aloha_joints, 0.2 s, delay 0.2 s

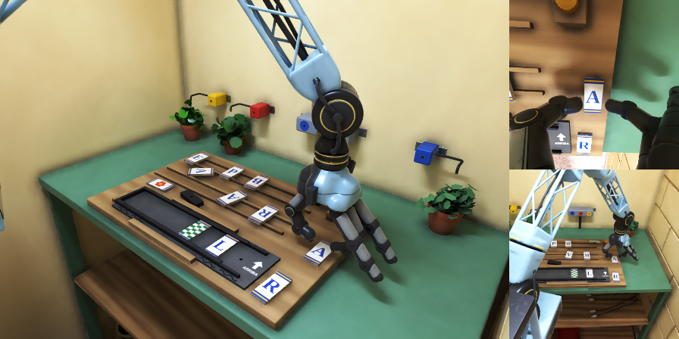R joints 12 46 -17 101 21 35 32, 674 -280 867, 0 0 -100, 29 -96 0, 35, tips 0 -30 158, 30 124 157, 0 28 161, -30 123 159. Torso joints 541. Camera 231 -704 1330, 49 75 -45, 84 -55 1
[0.209, 0.807, -0.295, 1.771, 0.369, 0.615, 0.557, 0.23, 0.000, -0.030, 0.158, 0.030, 0.124, 0.157, 0.000, 0.028, 0.161, -0.030, 0.123, 0.159, 0.541]

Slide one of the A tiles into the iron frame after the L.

[0.223, 0.833, -0.279, 1.770, 0.381, 0.589, 0.546, 0.20, 0.000, -0.028, 0.157, 0.030, 0.123, 0.158, 0.000, 0.025, 0.160, -0.030, 0.124, 0.158, 0.541]
